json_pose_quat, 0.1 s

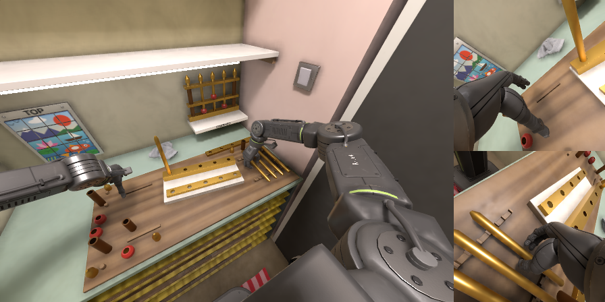R 531 -403 36, 1 -39 -92, -1 92 -39, 28, tips 13 19 104, 20 60 105, 5 59 105, -8 34 56, -18 33 50. L 584 139 145, 0 0 -100, -100 0 0, 81, tips 13 11 103, 20 -89 104, 5 -90 105, -8 -34 56, -18 -33 50. Base. Camera 129 -40 593, 66 -34 -67, -46 -89 0
{"right": {"position": [0.531, -0.403, 0.036], "rotation": [0.003, -0.004, 0.980, -0.198], "gripper": 0.028, "thumb": [0.013, 0.019, 0.104], "index": [0.020, 0.060, 0.105], "middle": [0.005, 0.059, 0.105], "ring": [-0.008, 0.034, 0.056], "little": [-0.018, 0.033, 0.050]}, "left": {"position": [0.584, 0.139, 0.145], "rotation": [0.000, 0.708, -0.707, -0.001], "gripper": 0.081, "thumb": [0.013, 0.011, 0.103], "index": [0.020, -0.089, 0.104], "middle": [0.005, -0.090, 0.105], "ring": [-0.008, -0.034, 0.056], "little": [-0.018, -0.033, 0.050]}, "base": [0.000, 0.000, 0.000]}

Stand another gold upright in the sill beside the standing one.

{"right": {"position": [0.530, -0.404, 0.032], "rotation": [0.003, -0.004, 0.980, -0.199], "ring": [-0.009, 0.034, 0.055], "little": [-0.018, 0.033, 0.049]}, "left": {"position": [0.583, 0.139, 0.145], "thumb": [0.013, 0.010, 0.103], "little": [-0.018, -0.033, 0.051]}}
